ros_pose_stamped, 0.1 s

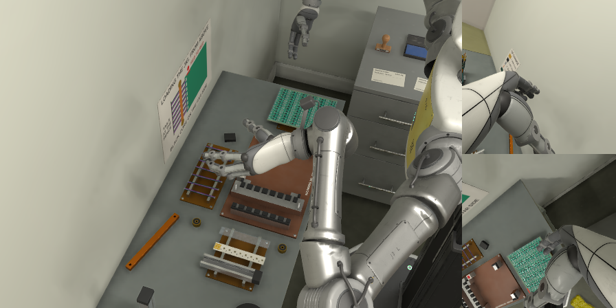R 506 -468 216, -17 89 -42, 31 -35 -88, 88, tips 10 0 134, 26 103 135, 6 105 135, -11 44 71. L 534 278 554, 84 -43 -33, -40 -90 16, 104, tips 9 10 133, 25 -112 135, 7 -113 135, -11 -113 131. Base. Camera 318 1043 1465, 17 -62 -77, -96 -28 1
right_pose: {position: {x: 0.5062, y: -0.4679, z: 0.2161}, orientation: {x: -0.822, y: -0.181, z: -0.016, w: 0.540}}
right_gripper: {position: 0.0882}
right_thumb: {thumb_x: 0.0103, thumb_y: -0.0002, thumb_z: 0.1338}
right_index: {index_x: 0.0257, index_y: 0.1031, index_z: 0.1355}
right_middle: {middle_x: 0.0065, middle_y: 0.1053, middle_z: 0.1353}
right_ring: {ring_x: -0.0107, ring_y: 0.0437, ring_z: 0.0715}
left_pose: {position: {x: 0.5342, y: 0.2776, z: 0.5540}, orientation: {x: 0.806, y: -0.124, z: 0.549, w: 0.184}}
left_gripper: {position: 0.1037}
left_thumb: {thumb_x: 0.0088, thumb_y: 0.0099, thumb_z: 0.1331}
left_index: {index_x: 0.0249, index_y: -0.1125, index_z: 0.1348}
left_middle: {middle_x: 0.0065, middle_y: -0.1125, middle_z: 0.1353}
left_ring: {ring_x: -0.0114, ring_y: -0.1133, ring_z: 0.1313}
base: {forward: 0.0000, left: 0.0000, turn_left: 0.000}

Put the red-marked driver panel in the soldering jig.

right_pose: {position: {x: 0.5016, y: -0.4714, z: 0.1935}, orientation: {x: -0.831, y: -0.167, z: -0.008, w: 0.531}}
right_gripper: {position: 0.0705}
right_thumb: {thumb_x: 0.0123, thumb_y: 0.0098, thumb_z: 0.1338}
right_index: {index_x: 0.0257, index_y: 0.0931, index_z: 0.1355}
right_middle: {middle_x: 0.0065, middle_y: 0.0943, middle_z: 0.1353}
right_ring: {ring_x: -0.0107, ring_y: 0.0437, ring_z: 0.0714}
left_pose: {position: {x: 0.5339, y: 0.2775, z: 0.5541}, orientation: {x: 0.805, y: -0.123, z: 0.550, w: 0.184}}
